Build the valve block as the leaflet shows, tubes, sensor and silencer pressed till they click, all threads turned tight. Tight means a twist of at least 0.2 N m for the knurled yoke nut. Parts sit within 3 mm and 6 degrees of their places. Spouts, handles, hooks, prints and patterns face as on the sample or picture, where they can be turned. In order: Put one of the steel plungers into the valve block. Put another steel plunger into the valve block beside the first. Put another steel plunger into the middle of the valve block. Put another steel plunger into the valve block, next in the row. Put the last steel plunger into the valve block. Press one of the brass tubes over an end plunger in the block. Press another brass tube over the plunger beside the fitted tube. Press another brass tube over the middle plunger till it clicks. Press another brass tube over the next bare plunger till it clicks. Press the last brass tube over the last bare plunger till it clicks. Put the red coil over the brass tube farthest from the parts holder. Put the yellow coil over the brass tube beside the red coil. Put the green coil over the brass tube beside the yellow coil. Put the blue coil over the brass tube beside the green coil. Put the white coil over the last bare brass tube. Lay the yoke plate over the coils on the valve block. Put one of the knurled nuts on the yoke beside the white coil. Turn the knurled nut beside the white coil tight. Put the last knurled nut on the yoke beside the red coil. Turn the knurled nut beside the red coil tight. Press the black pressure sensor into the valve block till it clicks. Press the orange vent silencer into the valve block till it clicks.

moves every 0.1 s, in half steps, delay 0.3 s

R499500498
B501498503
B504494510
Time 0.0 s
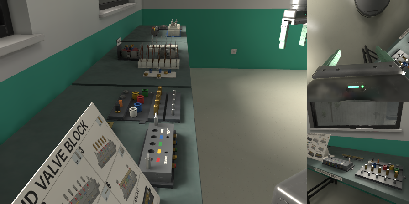C523 R628549497500600500414500449110e617468408

B509488520
R501500502 B513482530
B517477539
B521472548
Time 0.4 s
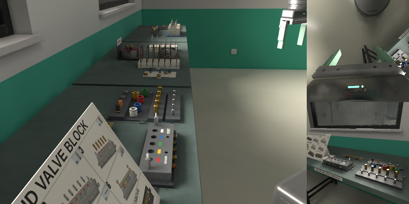C523 R626549498500600500415500448110e618468409

B525468556
B528465562
B531462568
B533459573
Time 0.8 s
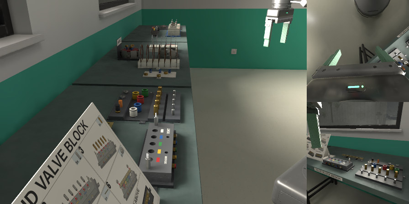C523 R614549510500600500422500437110e618468419

B535457576
B535456577
B536456578
B536456578
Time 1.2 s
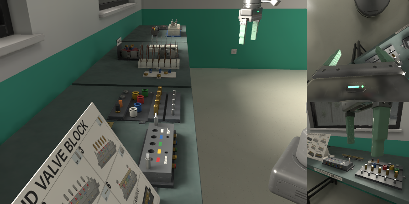C523 R592549526500600500438500422110e615468436

B535457576
B533459573
B530462568
B528465563
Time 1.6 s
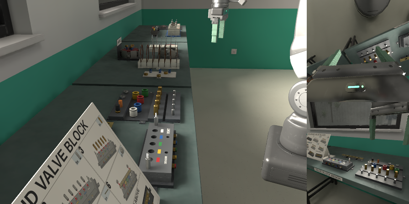C523 R564549537500600500458500409110e608468456

B525468556
B521472548
B517477539
B513483531
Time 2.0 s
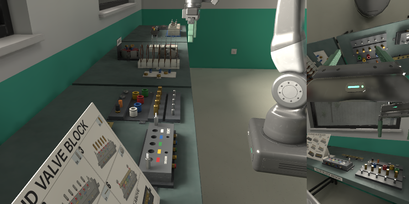C523 R538549541500600500478500402110e598468471

B509488521
B504494511
hold
hold
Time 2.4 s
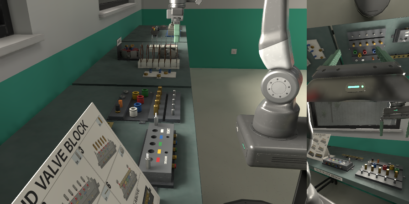C523 R525549541500600500488500401110e590468479

hold
hold
R500508490500500500460
R499518477500500500460
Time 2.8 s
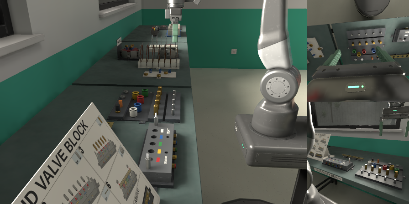C523 R523549540500600500490500400110e589468480

R498536458500500500460
R496552441500500500460
R494564431500500500460
R495570425500500500467
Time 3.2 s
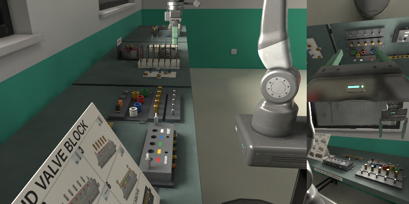C523 R523551538500600500490500400098e589468479

R496572423
R494572422
R494572424500500502500
R494572424
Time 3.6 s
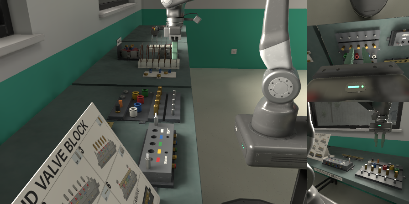C523 R521567522501600500490500400024e590467476

R495574427
R495580435
R496582456
R498578475
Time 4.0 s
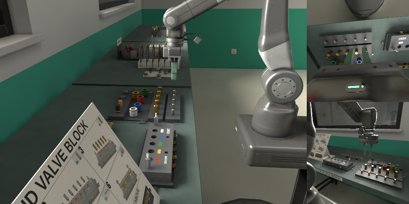C523 R520584505500600500490500401024e586468473

R501558488
R503534497
R502514500
hold
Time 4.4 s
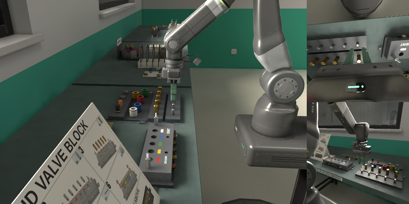C523 R519601496501600500490500401024e574471472

hold
hold
hold
hold
R502498499
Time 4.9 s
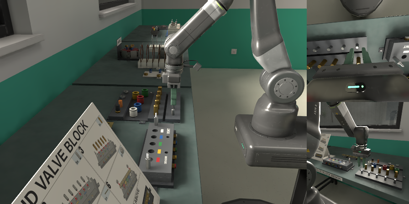C523 R519604496500600500490500401024e570472473

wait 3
R500510500
R500520502
R500532502
R500540502
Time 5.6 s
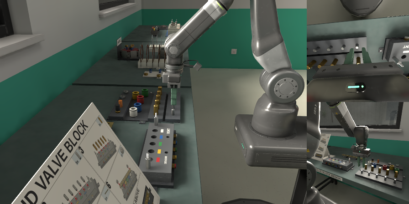C523 R519604496500600500490500401024e571472473

R498536501
R500524500502502500476
R502512500
R502504500
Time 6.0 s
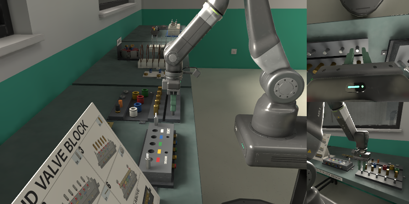C523 R519612496500600500490500401024e564475474

hold
hold
R500500498
hold
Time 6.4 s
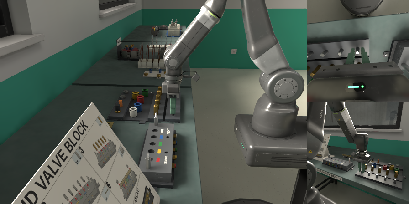C523 R518615497500600501489501401012e561477474

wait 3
R502488499
R502472499
R501446496
R498430489
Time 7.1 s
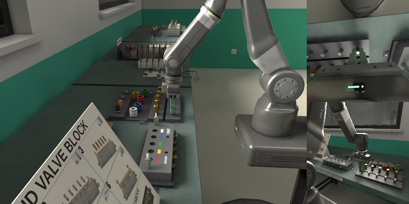C523 R518615497500600501489501401011e560477474

R490440456
R481462424
R475480406
R473492399
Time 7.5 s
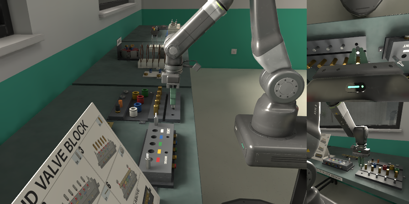C523 R518603494500600501489501401011e570472472

R473498399
R475500399
R475498399
R475498399
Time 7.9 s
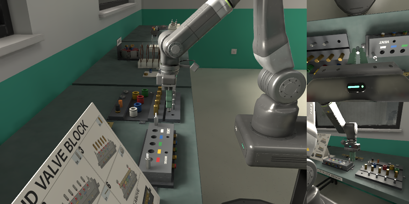C523 R512599473500600501489501401011e574471464

R473498399
R474500401
R474500401498500501500
R474500401
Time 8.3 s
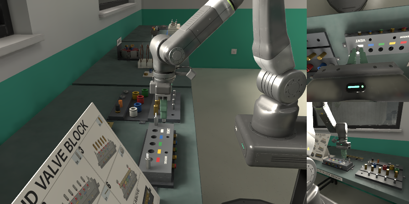C523 R507598454500600501489501401011e571473456

R474498401
R474502403
R478512412
R482520428
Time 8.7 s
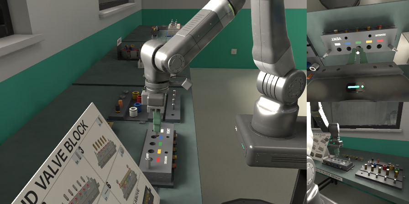C523 R500599429500600501489501401011e567476446

R490524456
R497522485
R500512500
R501502502
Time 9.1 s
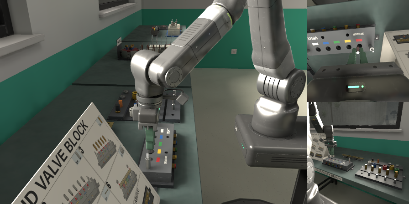C523 R496602411500600501489501401011e561481436

hold
hold
hold
hold
R501498504
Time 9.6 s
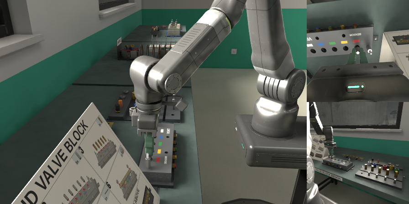C523 R495604410500600501489501401011e559483434

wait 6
R503506505
R502512507
R501514504
R501514502
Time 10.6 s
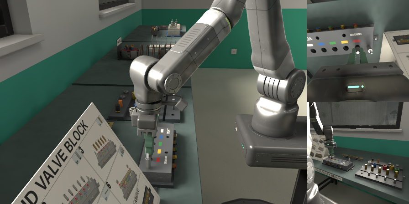C523 R495605410500600501489501401011e559483434

R501514502
R503510503
R503504503
hold
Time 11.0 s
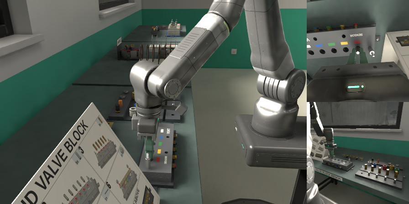C523 R495608410500600501489501401011e558484433

hold
R501500502500500500513
hold
hold
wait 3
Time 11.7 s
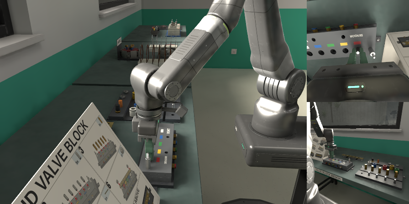C523 R495609411500600500489500401011e557485433

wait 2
R502486500
R502470500
R503446505
R505430514
R512442546
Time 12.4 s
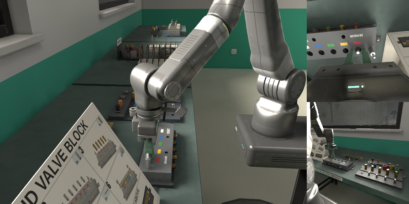C523 R495609411500600501489500401024e557485433

R520464581
R526484599
R527496601
R527502601
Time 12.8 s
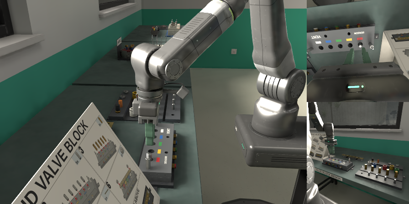C523 R496596415499600500489500401024e564479439

R527502601
R527502601
R527502601
R525504601
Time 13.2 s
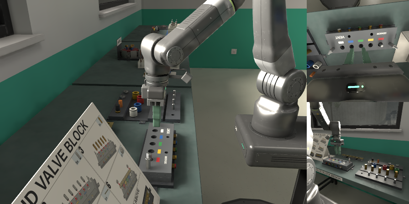C523 R502595437500600500489500401024e570474450

R525508601
R525514601
R526518599
R526520599
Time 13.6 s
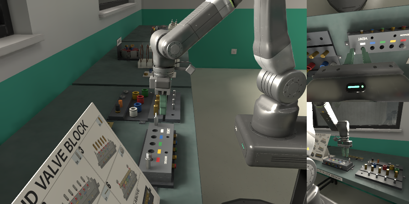C523 R507596459500600500489500401024e573471459

R526520599
R524522598
R524522598
R522524590
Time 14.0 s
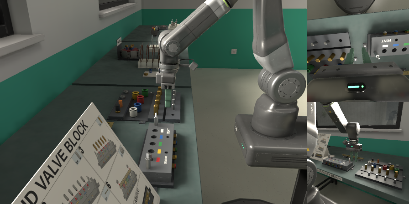C523 R513599481500600500489500401024e573471467

R519524576
R512522552
R508516529
R504508509
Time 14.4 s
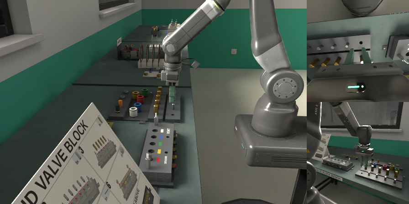C523 R518604503499600499489499401024e569473476

R501502502
hold
hold
hold
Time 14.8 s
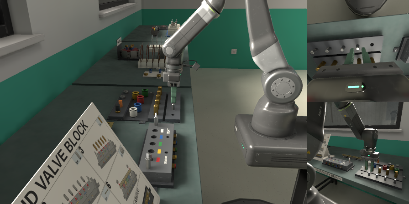C523 R520608510500600500489500401024e566475480

hold
R501500496
hold
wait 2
R502510499
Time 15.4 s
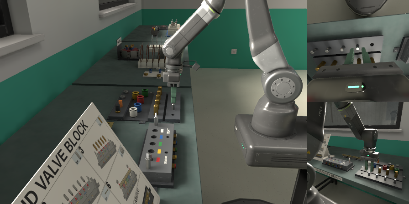C523 R520608510500600500489500401024e566475480

R502522499
R500528500
R500526500500500500476
R502516500
R502506499
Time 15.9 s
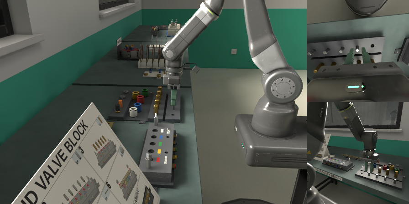C523 R520612510500600500489500401024e564476480

R500500498500500500500
hold
hold
R500486498
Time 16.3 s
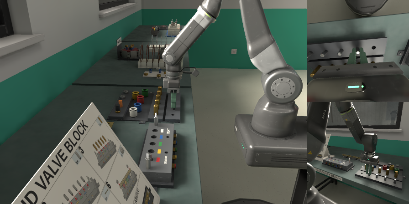C523 R520615510500600500489500401011e560478481

R500470498
R501446496
R499428487
R491440453
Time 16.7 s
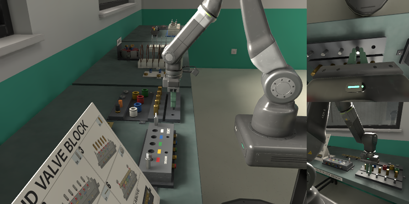C523 R520613510500600500489500401011e561477481

R481464417
R475482399
R473492397
R473498397
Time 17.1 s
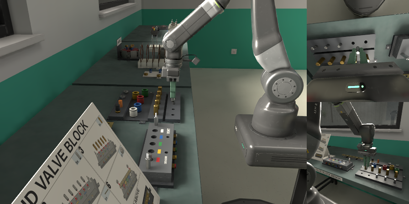C523 R518600503500600500489500401011e571472476

R473498397
R473498397
R473500397
R473500397
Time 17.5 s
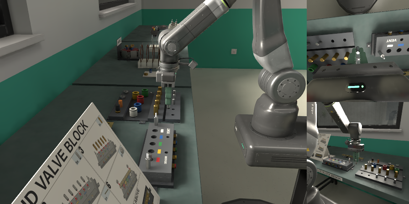C523 R512599480500600501489501401011e573471467

R473498397
R473498397
R473500397
R475500397
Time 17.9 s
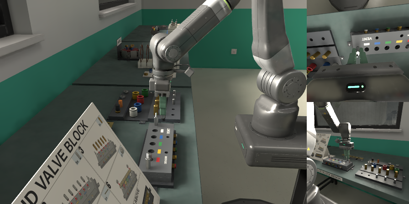C523 R506598457500600501489501401011e570473458

R475502399
R476512410
R481522425
R488524454
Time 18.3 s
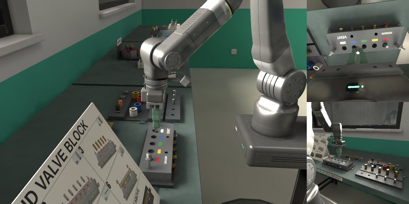C523 R501598437500600501489501401011e567475449

R496524483
R500514498
hold
hold
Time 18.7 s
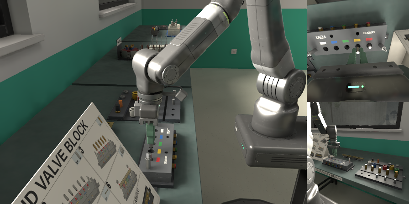C523 R496603420500600501489501401011e561480440

hold
hold
R503498505
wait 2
R501498502
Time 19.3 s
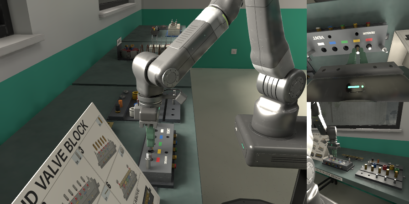C523 R496604420500600500489500401011e560481439

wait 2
R504506501
R504514501
R501516502
R501514502
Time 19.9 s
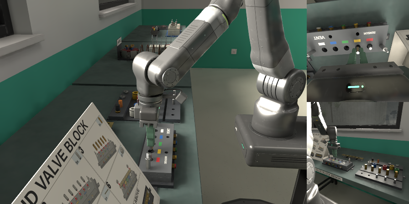C523 R496604421500600500489500401011e560481439

R501512502
R504510501
hold
R501500502
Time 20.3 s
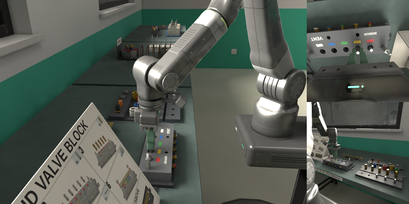C523 R496608421500600500489500401011e558482438

hold
hold
R502498500500500500513
hold
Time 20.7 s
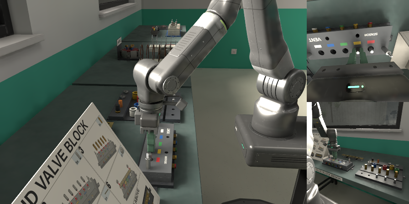C523 R496609421500600500489500401011e557483438

hold
hold
hold
hold
hold
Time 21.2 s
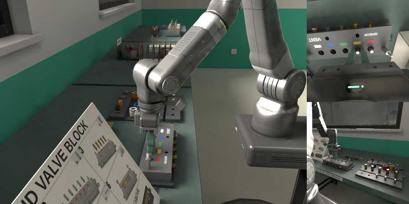C523 R496609421500600500489500401024e557483438

R501500502
hold
hold
hold
R501484502
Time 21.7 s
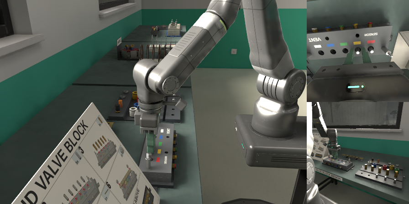C523 R496610421500600500489500401024e557483438

R501468502
R503444503
R505428512
R514440546
R521466583
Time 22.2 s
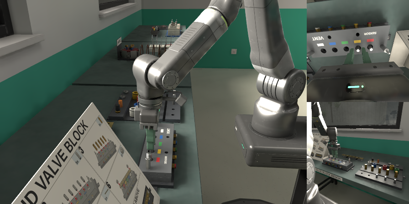C523 R496605421500600500489500401024e559482439

R525486603
R526498605
R526504605
R526504605
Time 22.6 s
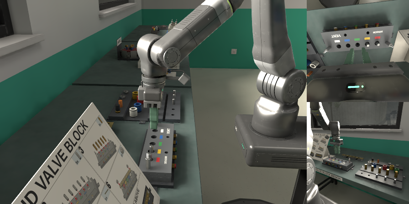C523 R499594434500600500489500401024e567475447

R527504603
R527508603
R525512603
R527514603
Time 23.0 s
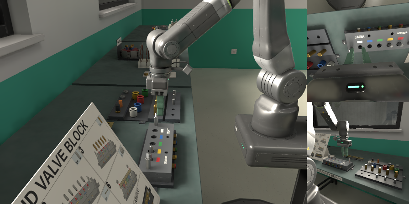C523 R505595457500600500489500401024e572472457

R527516603
R525518603
R525518603
R525518603
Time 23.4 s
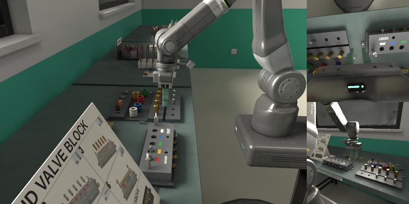C523 R511598480500600499489499401024e573471465

R527518603
R525520601
R523520594
R519520583
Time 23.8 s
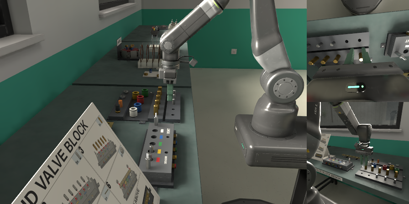C523 R516601499500600499489499401024e570472474

R513520557
R507518530
R503510511
hold
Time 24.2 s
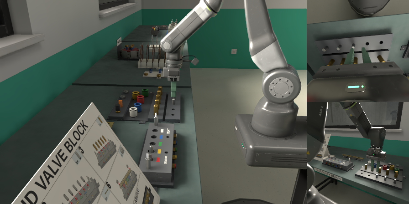C523 R521606522500600499489499401024e567475484

hold
hold
hold
hold
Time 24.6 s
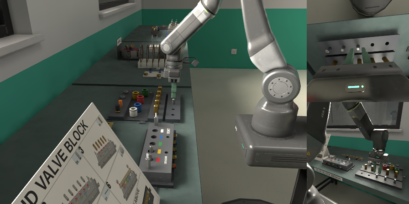C523 R521608524500600500489500401024e565476487

hold
R501500496
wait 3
R500510498
R500522498
